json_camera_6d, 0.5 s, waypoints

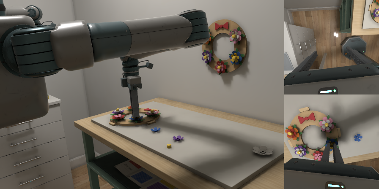R -28 81 1123, 9 97 23, 26 20 -95, 13. L -508 -149 1360, 9 97 23, 67 11 -73, 128. Base. Camera 401, -9 -97 -23
{"right": {"position": [-0.028, 0.081, 1.123], "rotation": [0.962, -0.146, 0.231, 0.257, 0.198, -0.946], "gripper": 0.013}, "left": {"position": [-0.508, -0.149, 1.360], "rotation": [0.737, -0.223, 0.638, 0.670, 0.112, -0.734], "gripper": 0.128}, "base": [0.000, 0.000, 0.000]}

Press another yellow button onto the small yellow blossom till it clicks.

{"right": {"position": [-0.027, 0.085, 1.124], "rotation": [0.962, -0.148, 0.230, 0.258, 0.202, -0.945], "gripper": 0.027}, "left": {"position": [-0.508, -0.149, 1.360], "rotation": [0.737, -0.224, 0.638, 0.670, 0.112, -0.734], "gripper": 0.128}, "base": [0.000, -0.001, 0.000]}
